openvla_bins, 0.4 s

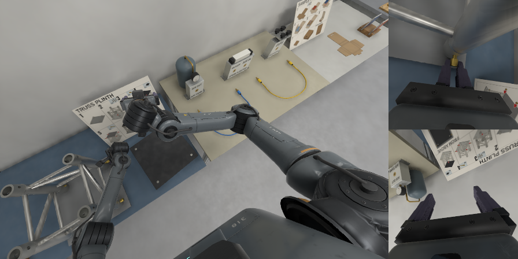R -208 -123 535, -32 -43 84, -94 20 -26, 94. L -502 184 819, -63 42 66, -51 -86 6, 17. Base. Camera 1612, 0 -36 -93

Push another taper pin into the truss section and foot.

128 128 128 128 128 128 255 119 133 126 128 128 128 30 128 128 128
